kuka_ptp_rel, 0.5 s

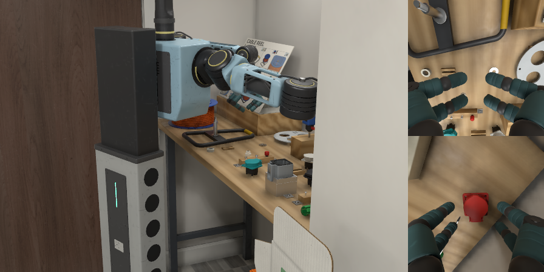R joints -48 76 50 74 -99 88 -125, 310 -670 74, 0 0 -100, 14 -99 0, 63, tips 19 -40 131, 19 40 131, -19 40 131, -19 -40 131. L joints 93 14 -94 92 -88 87 50, 439 -15 124, 0 1 -100, 89 -46 0, 22, tips 19 19 109, 19 -19 109, -19 -19 109, -19 19 109. Torso joints 664. Base. Camera -1023 -1220 575, 69 67 -28, 70 -72 -1

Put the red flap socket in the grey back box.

R: PTP_REL {A1 3.74, A2 0.58, A3 -8.76, A4 -1.59, A5 1.00, A6 -5.24, A7 -0.43}
R: GRIP(63.5)
L: PTP_REL {A1 0.05, A2 0.03, A3 0.04, A4 0.06, A5 0.04, A6 0.04, A7 0.02}
L: GRIP(22.2)
